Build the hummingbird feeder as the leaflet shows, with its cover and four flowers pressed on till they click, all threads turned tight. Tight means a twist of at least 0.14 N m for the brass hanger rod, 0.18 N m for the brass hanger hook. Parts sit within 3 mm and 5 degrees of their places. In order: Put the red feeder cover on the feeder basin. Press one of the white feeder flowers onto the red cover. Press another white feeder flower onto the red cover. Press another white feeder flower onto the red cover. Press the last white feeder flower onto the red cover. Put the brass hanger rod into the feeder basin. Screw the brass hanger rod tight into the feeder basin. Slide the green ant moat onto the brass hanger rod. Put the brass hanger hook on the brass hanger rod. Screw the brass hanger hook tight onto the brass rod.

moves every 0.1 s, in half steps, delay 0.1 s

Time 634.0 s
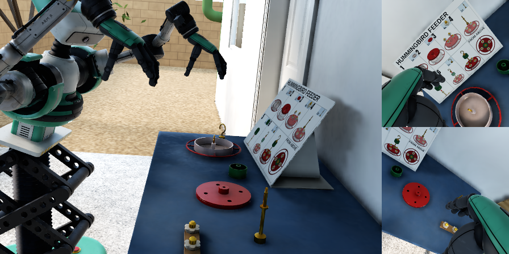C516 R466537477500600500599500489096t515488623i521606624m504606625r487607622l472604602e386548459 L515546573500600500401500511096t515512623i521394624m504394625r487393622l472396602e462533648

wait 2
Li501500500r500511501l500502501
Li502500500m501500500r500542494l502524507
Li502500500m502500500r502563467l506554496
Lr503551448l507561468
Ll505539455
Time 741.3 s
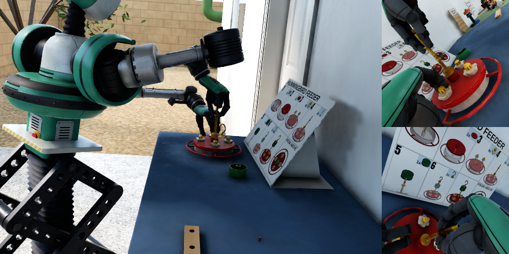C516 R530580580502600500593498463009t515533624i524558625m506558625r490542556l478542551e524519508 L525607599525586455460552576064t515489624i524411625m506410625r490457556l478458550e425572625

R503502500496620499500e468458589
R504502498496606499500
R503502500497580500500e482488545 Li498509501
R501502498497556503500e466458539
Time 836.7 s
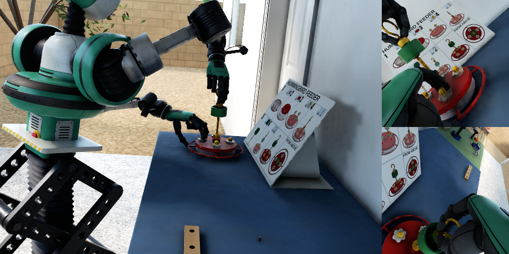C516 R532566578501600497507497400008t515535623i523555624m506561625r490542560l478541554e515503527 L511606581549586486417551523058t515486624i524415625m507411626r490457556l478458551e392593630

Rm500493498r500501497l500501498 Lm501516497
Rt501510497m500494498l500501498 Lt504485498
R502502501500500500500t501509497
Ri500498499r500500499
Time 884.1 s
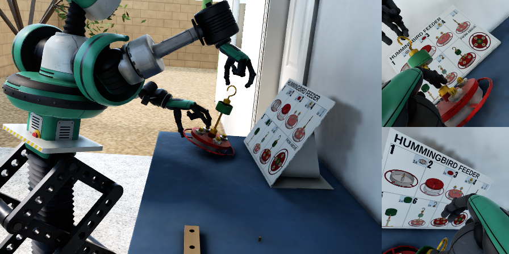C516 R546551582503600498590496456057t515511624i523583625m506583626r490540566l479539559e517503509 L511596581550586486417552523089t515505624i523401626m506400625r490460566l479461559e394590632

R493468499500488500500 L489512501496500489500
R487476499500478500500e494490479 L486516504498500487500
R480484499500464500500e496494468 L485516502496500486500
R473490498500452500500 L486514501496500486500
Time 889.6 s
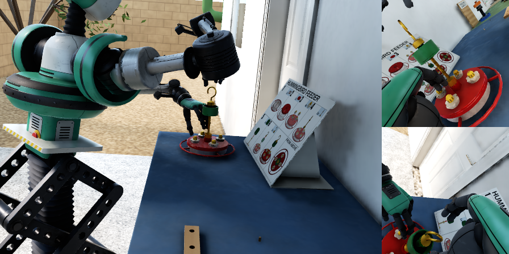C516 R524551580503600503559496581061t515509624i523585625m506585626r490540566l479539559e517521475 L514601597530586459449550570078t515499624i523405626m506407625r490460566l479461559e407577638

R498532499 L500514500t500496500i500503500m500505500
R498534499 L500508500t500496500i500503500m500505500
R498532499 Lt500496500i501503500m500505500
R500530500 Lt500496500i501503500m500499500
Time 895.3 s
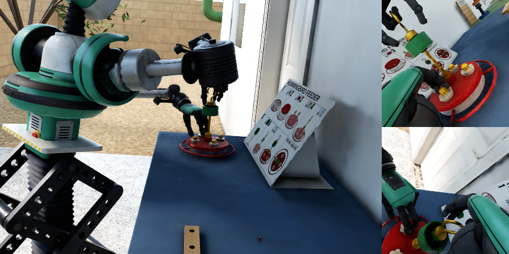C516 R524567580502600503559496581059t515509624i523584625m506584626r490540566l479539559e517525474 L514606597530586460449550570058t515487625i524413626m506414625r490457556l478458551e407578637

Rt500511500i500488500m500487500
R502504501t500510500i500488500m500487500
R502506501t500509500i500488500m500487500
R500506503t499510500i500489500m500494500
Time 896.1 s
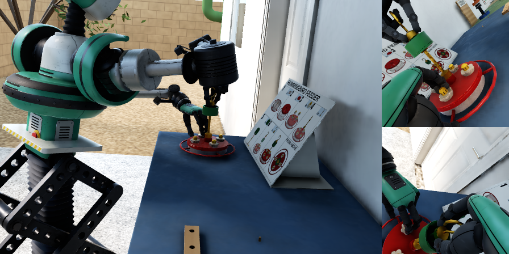C516 R524568580502600503559497581019t515529625i524562626m506563626r490540566l479539559e517525474 L514606597530586460449550570058t515487625i524413626m505414625r490457556l478458551e407578637

Rt504534484i497483493m499481491r500500497l501501497
Rt504534484r500500497l501501498
Ri498483493m499482491r500500497l500500498 Lm502509499
Rr500500497l500500498
Rr500500497l500500498
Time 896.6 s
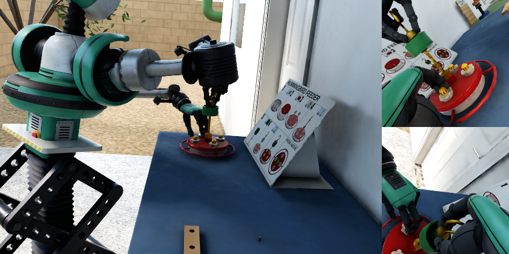C516 R524569580502600503559497581015t516531624i522560625m506561625r490540562l479540556e517525474 L514606597530586460449550570058t515487625i524413626m506414625r490457556l478458551e407578637

Rt503532485i497484493l500501498
Rt502531486i497485494m499483492r500501497l500501498
R502504501500506500500
R502502501500514500500
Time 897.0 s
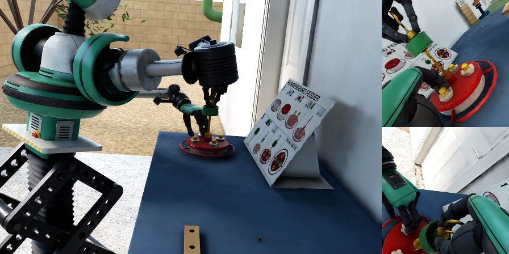C516 R524569580502600503559496581015t516531624i524560625m506561625r490541558l478541553e517525474 L514606597530586460449550570058t515487625i524413626m506414625r490457556l478458551e407578637

R502502501499524502500t502530487i498486494m499484492r499501499l500501498
R502504501499536502500
R502504501500544500500t504527489i498488496m500485493r500501499
R503502500500544500500t506531486i497488495m500482491r500501499
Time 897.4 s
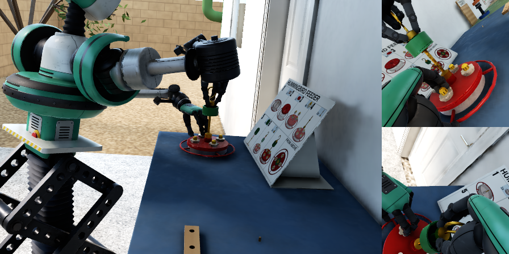C516 R524569580502600503574497567015t512531623i524558624m505562625r490542557l478542551e518523477 L514606597530586460449550570058t515487625i524413626m506414625r490457556l478458551e407578637

R503502500497528500500t508532486i497488495r500501499
hold
Rt510532486
R503502500500502500500
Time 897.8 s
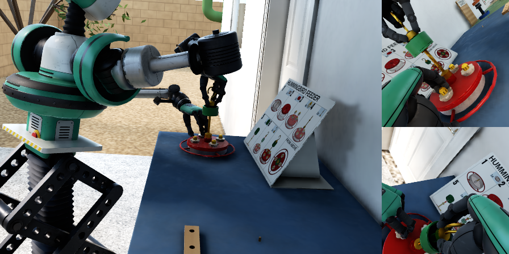C516 R524569580503600502584497554014t511531623i524558624m506562625r490543556l478542550e520520482 L514606597530586460449550570058t514486624i524413626m506413625r490457556l478458551e407578637

R503502500
Rt511532486
hold
Lt502488499
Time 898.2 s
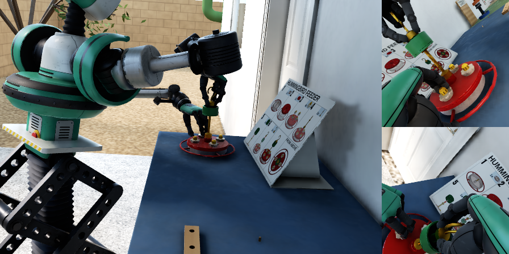C516 R524569580503600502584497553014t511531623i524558624m506562625r490543556l478542550e520520482 L514606597530586460449550570058t514486624i524413626m506413625r490457556l478458551e407578637

hold
Rt512532486
hold
hold
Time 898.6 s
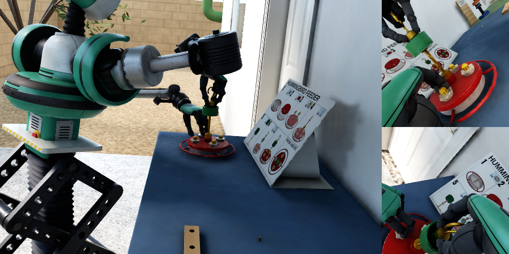C516 R524569580503600502584497553015t512530623i524558624m506562625r490543556l478542550e520520482 L514606597530586460449550570058t515486624i524413626m506413625r490457556l478458551e407578637

hold
Rt511533485
hold
hold
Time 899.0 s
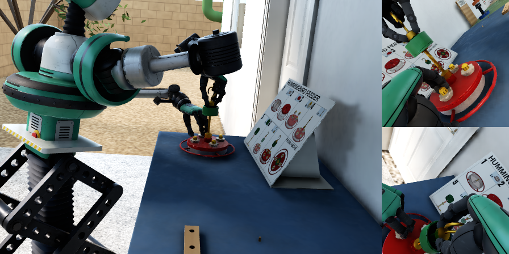C516 R524569580503600502584497554014t514530623i524558624m506562625r490543556l478542550e520520482 L514606597530586460449550570058t515486624i524413626m506413625r490457556l478458551e407578637

hold
Ri497487495m499481491
hold
Lm501510499
hold
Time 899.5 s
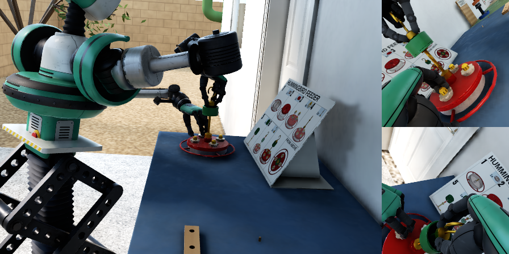C516 R524569580503600502584497554014t515531623i524558624m505562625r490543556l478542550e520520482 L514606597530586460449550570058t515486624i524413626m506413625r490457556l478458551e407578637

hold
Lt503488499
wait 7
R503502500500510500500
R503504500500520500500e501482517
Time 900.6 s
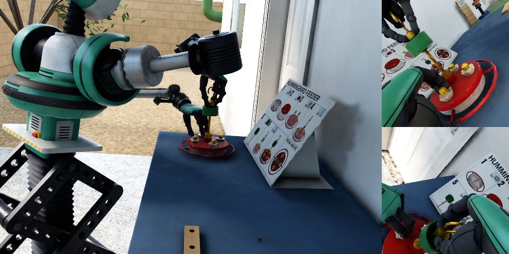C516 R524569580503600502584497553014t516531623i524559624m504560625r490543556l478542550e520520482 L514606597530586460449550570058t514486624i524413626m506413625r490457556l478458551e407578637

R503504500499526502500
R503504500499524502500
R503504500499516502500t507532486i497486494m501483492
hold
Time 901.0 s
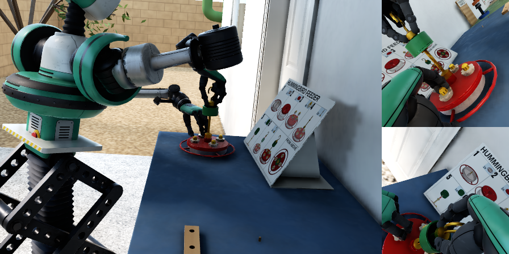C516 R524569580503600502591497542014t516531623i524559624m504560625r490543556l478542550e520517486 L514606597530586460449550570058t514486624i524413626m506413625r490457556l478458551e407578636

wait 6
Rt507531486m501484492
Lt504488499
hold
hold
hold
hold
R502504501500500500500
hold
hold
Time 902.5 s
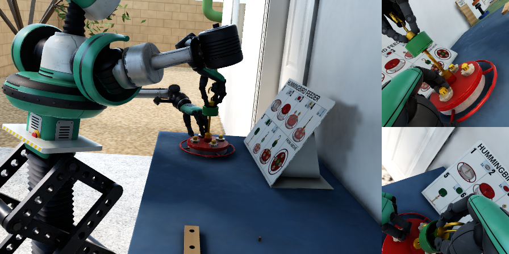C516 R524569580503600501593497537014t516531623i525558624m506561625r490543556l478542550e520516487 L514606597530586460449550570058t515486624i524413626m506413625r490457556l478458551e407578636

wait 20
Lt503488499
hold
R502504501500504500500
R503504500500514500500
R503504500499524502500
R503504500497530500500
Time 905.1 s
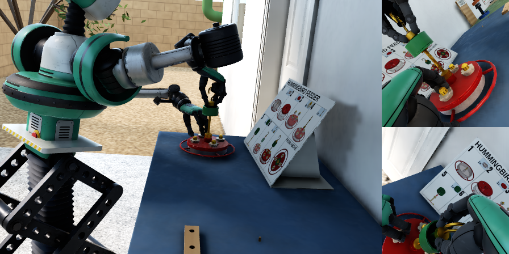C516 R524569580503600502595497532014t515531623i525558624m506561625r490543556l478542550e520516488 L514606597530586460449550570058t515486624i524413626m506413625r490457556l478458551e407578636

R503504500498530499500
R503504500500518500500
Rt511531486i496486494 Li497510499m501510498
hold
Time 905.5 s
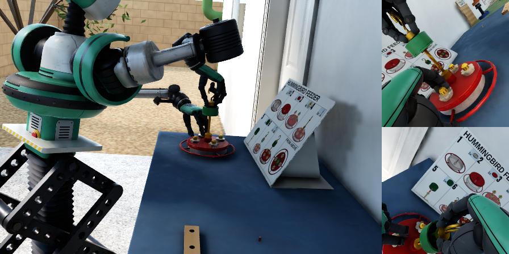C516 R524569580503600501599496517014t512531623i525557624m506562625r490543556l478542550e521513494 L514606597530586460449550570058t515486624i524413626m506413625r490457556l478458551e407578636

hold
Rt513531486
hold
Lt503489499
hold
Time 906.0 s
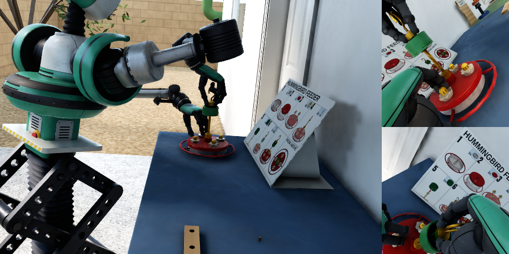C516 R524569580503600501599497517014t513531623i524558624m506562625r490543556l478542550e521513494 L514606597530587460449550570058t515486624i524413625m506413625r490457556l478458551e407578636

hold
Rt513532485
hold
hold
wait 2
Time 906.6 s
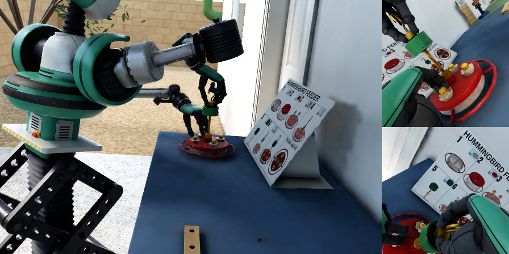C516 R524569580503600501599497517014t514531623i524558624m506561625r490543556l478542550e521513494 L514606597530587460449550570058t515486624i524413625m506413625r490457556l478458551e407578636

hold
hold
hold
Li498510500
hold
hold
Rt513532485m499482491
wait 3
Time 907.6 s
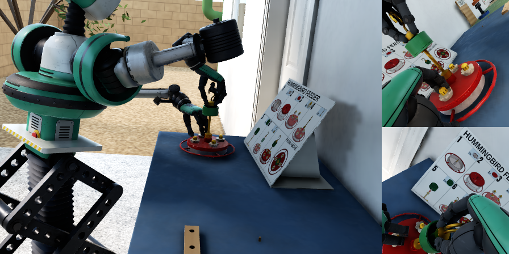C516 R524569580503600501599497517014t516531623i524558624m506561625r490543556l478542550e521513494 L514606597530587460449550570058t515486624i524413625m506413625r490457556l478458551e407578636

hold
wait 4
R502500501500500500500
hold
hold
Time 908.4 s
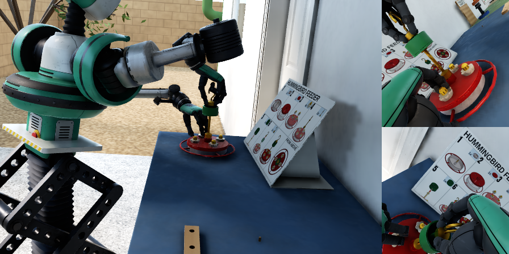C516 R524569580503600501598497517014t517530624i524558624m506561625r490543556l478542550e521513494 L514606597530587460449550570058t515486624i524413625m506413625r490457556l478458551e407578636

hold
R502500501500500500500t509533484
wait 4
R501502498t504518494i498493497m500491496 Lt502494500i499505500m501505500
R503504497500504503500t500499500i500499500m500499500 L498508499t500501500i500501500m500501500
Ri500501500m500501500 L498506499i500499500m500499500
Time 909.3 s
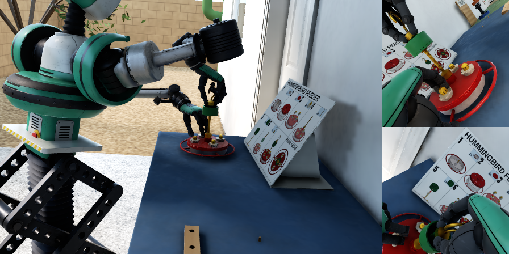C516 R524569580504600501598496518014t517530623i524558624m506561625r490543556l478542550e521513493 L514606597530586460449550570058t514486624i524413625m506413625r490457556l478458551e407578636

R503502500500502500500t501499500i500502500m500501500 L500504500t500502500i499499500m500499500
Rt501500500i500502500m500502500 L500502500t500502500i499498500m500498500
R500496500t501499500i500503500m500503500 L500498500t500503500i499498500m500498500
R500478500t500493500i500510500m500509500r500500503l500499503 Lt501512500i500492500m501492500r500501504l501502502
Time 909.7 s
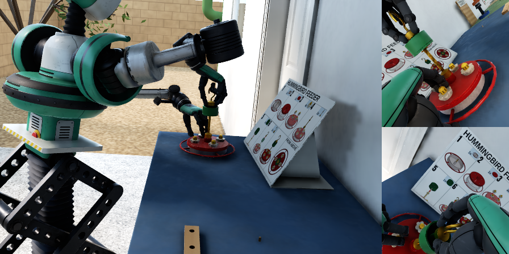C516 R525569580503600501599497517020t517527624i525560624m506563625r490543556l478542550e521514493 L514606597530586459449550570063t514488624i524410625m505411625r490457556l478458551e407578636

R500456500t499486500i499517501m500513500r500499503 L500492500i500491500m501491500l500501503
R500432500t498484500i499516501m500514500r500498507l501498506 L499478502i500495500m501495500r500502507l501502506
R500416500t499492500r500499504l500499503 L499462502i500501500m500501500r500500504l500500504
R501420496500496500500t499498500r500500504l501498503e487474491 L500446500i500505500m500504500r500499503l500500502
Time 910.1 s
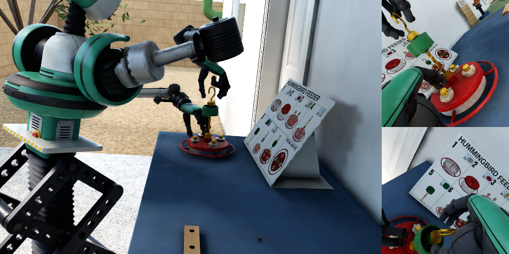C516 R525563580503600501599497516041t516518624i524574625m506574625r490542559l478541553e520512492 L514605597530586459449550570082t515499624i524401625m506402625r490458559l478460553e407578637

R505434486500492500500r500500502l501499503 L499440502m500503500r500500502l500500502
R513452458500482500500i500501500r500500502 L491446511
R521470428500470500500t500501500r500500502 L480460523
R530480399500456500500l500500501 L469472545r500501501l501500501
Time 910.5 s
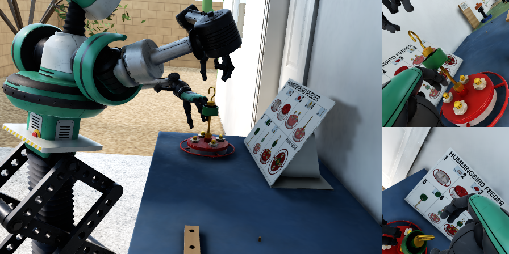C516 R526546576503600501597497523052t515513624i524580625m506580625r490541564l479539558e518510486 L513593598530586459449550570080t515500624i524406625m506405625r490459564l478460558e407574640

R533486386500448500500r500499501l500500501 L456482560500500500500e458490527
R533492386500450500500r500499501 L451490569r500501501e452492527
R530496396500454500500 L451492569l500501501e458494521
R524504418497462500500 L458500557r500500501
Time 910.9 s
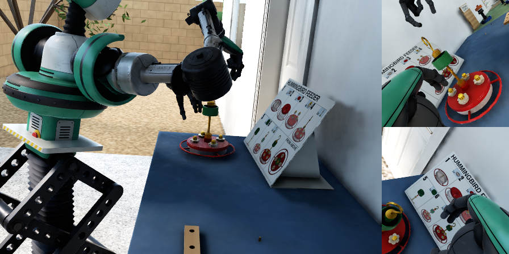C516 R531543556502600503586497551052t515513624i524580625m506580625r490540565l479539559e510533461 L506588608530586460449550570080t515500624i524406625m506405625r490460565l479460559e398572645

R519506439498472499500 L470502543
R511506467 L485504524
R502502489499496502500
R500500500
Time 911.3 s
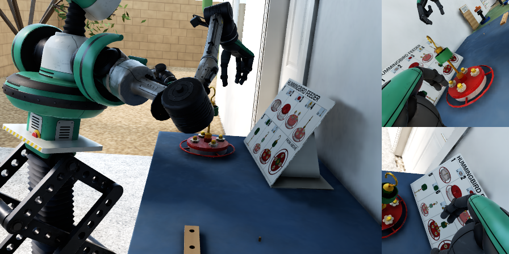C516 R536544539502600504570496571052t515513624i524580625m506580625r490540566l479539559e502546453 L498588620530586460449550570080t515500624i524406625m506406625r490460566l478461560e393572647

L500500500
hold
hold
hold
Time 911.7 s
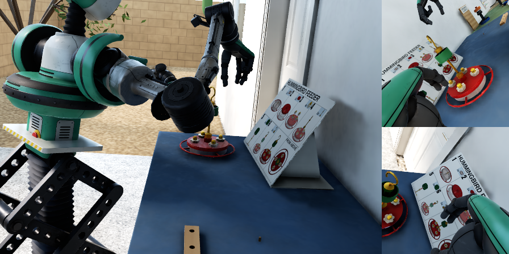C516 R536544539501600503570497571052t515513624i524580625m506580625r490540566l479539559e502546453 L498588620530586459449550570080t515500624i524406625m506406625r490460566l478461560e393571647

hold
hold
hold
hold
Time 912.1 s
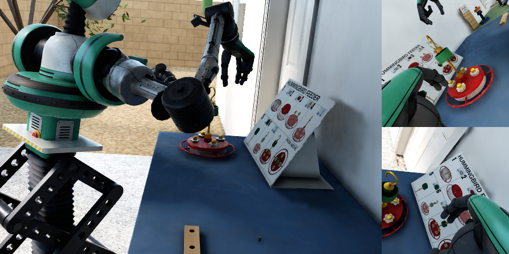C516 R536544539501600503570497571052t515513624i524580625m506580625r490540566l479539559e502546454 L498588620530586459449550570080t515500624i524406625m506406625r490460566l478461560e393571647

hold
hold
hold
hold
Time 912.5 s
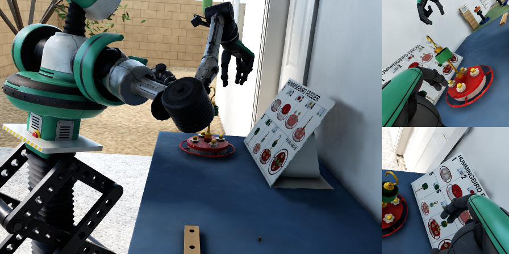C516 R536544539501600503570497571052t515513624i524580625m506580625r490540566l479539559e502546454 L498588620530586459449550570080t515500624i524406625m506406625r490460566l478461560e393571647

done
